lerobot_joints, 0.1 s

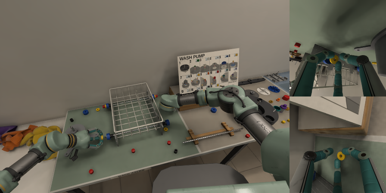R joints 90 0 -117 73 -148 83 83, 665 -8 880, 61 -20 -77, -73 25 -64, 28, tips 0 -22 146, 19 10 146, -20 11 146. L joints 58 90 -80 107 -69 41 69, 434 411 907, 46 -52 -72, 20 85 -49, 18, tips 0 14 145, 18 -8 145, -17 -8 145. Torso joints 367. Base. Camera 42 176 1571, 72 -3 -69, -6 -100 -2
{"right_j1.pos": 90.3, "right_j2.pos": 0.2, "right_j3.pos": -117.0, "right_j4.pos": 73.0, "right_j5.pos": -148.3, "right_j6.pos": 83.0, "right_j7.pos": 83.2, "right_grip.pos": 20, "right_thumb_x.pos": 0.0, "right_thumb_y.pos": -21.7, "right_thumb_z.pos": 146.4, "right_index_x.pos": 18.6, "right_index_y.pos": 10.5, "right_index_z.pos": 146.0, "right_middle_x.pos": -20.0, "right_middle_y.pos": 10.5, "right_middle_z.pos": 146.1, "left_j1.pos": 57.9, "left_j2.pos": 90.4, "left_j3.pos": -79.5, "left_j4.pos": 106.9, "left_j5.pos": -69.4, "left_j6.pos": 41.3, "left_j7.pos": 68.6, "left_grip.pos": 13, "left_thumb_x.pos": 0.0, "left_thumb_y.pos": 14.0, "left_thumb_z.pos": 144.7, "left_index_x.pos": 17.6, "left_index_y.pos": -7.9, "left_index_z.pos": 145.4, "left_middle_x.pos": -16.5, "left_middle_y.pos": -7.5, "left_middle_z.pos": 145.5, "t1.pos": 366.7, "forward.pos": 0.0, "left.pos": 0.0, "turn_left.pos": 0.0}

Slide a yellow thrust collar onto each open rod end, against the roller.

{"right_j1.pos": 90.4, "right_j2.pos": 0.2, "right_j3.pos": -117.0, "right_j4.pos": 72.9, "right_j5.pos": -148.2, "right_j6.pos": 83.0, "right_j7.pos": 83.1, "right_grip.pos": 15, "right_thumb_x.pos": 0.0, "right_thumb_y.pos": -18.5, "right_thumb_z.pos": 146.4, "right_index_x.pos": 15.9, "right_index_y.pos": 9.8, "right_index_z.pos": 146.1, "right_middle_x.pos": -16.8, "right_middle_y.pos": 10.0, "right_middle_z.pos": 146.1, "left_j1.pos": 57.9, "left_j2.pos": 90.4, "left_j3.pos": -79.5, "left_j4.pos": 106.9, "left_j5.pos": -69.4, "left_j6.pos": 41.3, "left_j7.pos": 68.6, "left_grip.pos": 2, "left_thumb_x.pos": 0.0, "left_thumb_y.pos": 13.9, "left_thumb_z.pos": 144.6, "left_index_x.pos": 12.6, "left_index_y.pos": -6.9, "left_index_z.pos": 143.3, "left_middle_x.pos": -10.9, "left_middle_y.pos": -6.5, "left_middle_z.pos": 143.5, "t1.pos": 366.7, "forward.pos": 0.0, "left.pos": 0.0, "turn_left.pos": 0.0}
